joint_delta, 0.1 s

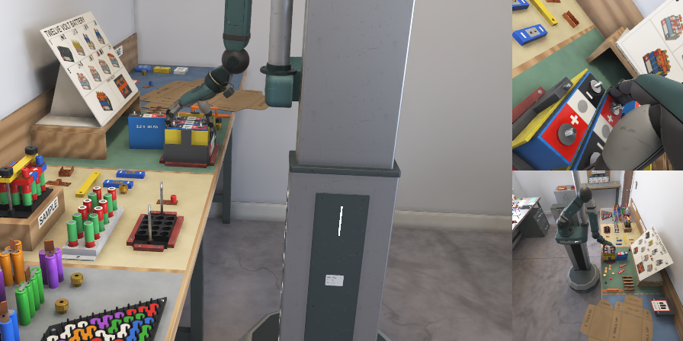R joints -81 39 139 -38 -12, 117 411 910, 13 4 -99, 0 100 4, 96, tips 15 -7 123, 22 114 118, 5 113 123. Torso joints 746. Base. Camera -1481 184 1431, 93 2 -37, 4 -100 4

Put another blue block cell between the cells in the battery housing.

R500502499499500486t500507501i499495502m500494501 B500500500
